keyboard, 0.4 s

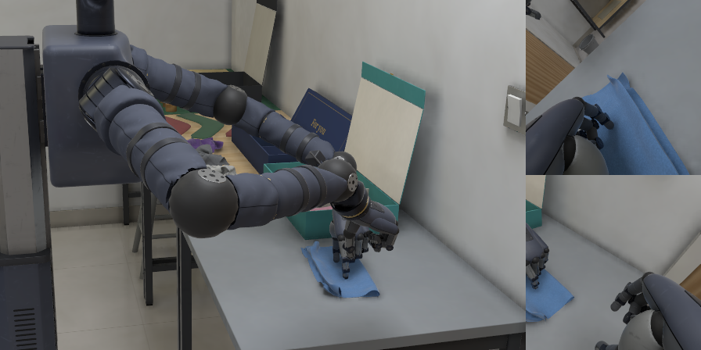R 204 593 1394, -7 95 30, 90 -7 43, 27, tips 15 18 124, 15 76 125, 7 44 74, -10 40 66, -21 39 60. L 192 741 1649, 0 100 1, -16 -1 99, 45, tips 15 -5 124, 15 -88 125, 6 -44 74, -10 -40 66, -21 -40 59. Base. Camera 1556, 1 31 95, 100 -2 0

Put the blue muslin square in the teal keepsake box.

R> x1 L> f3 x9 thumb 0 -8 0 index 0 8 0 middle 0 0 -1
